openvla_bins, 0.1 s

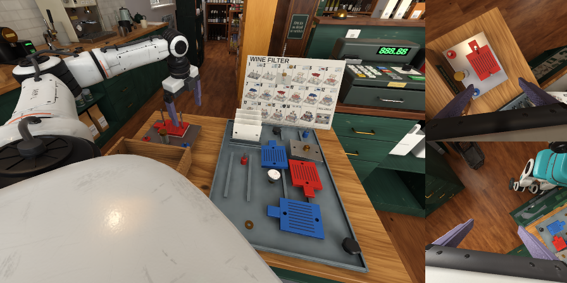R 482 232 -135, 0 75 66, -59 -54 61, 128. L -99 -115 693, 2 61 79, 56 -67 50, 128. Base. Head 54 41. Camera 504, 0 -75 -66

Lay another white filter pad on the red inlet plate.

128 128 128 128 128 128 255 147 134 125 142 142 148 255 128 128 128 128 128
